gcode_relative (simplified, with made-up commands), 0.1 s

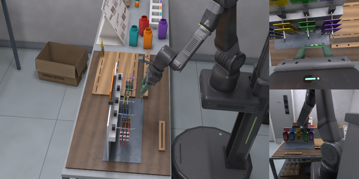R 493 195 205, 41 0 -91, 2 -100 1, 54. Base. Camera 491 1485 1375, 3 -73 -68, -100 -7 4

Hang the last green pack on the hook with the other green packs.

G91 G1 X10.7 Y4.3 Z-1.7 A0.0 B0.0 C0.0 S49.8
